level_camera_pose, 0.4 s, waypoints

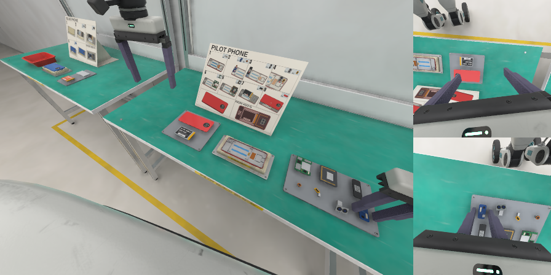R 458 436 97, 0 100 0, -86 0 51, 37. L -178 228 454, 0 100 0, -95 0 31, 128. Base. Camera 463, 0 76 65, 100 0 0
R615609274500600500414500551037 L456557363500600500405500531128 B500500500

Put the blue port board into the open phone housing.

R615609274500600500414500551019
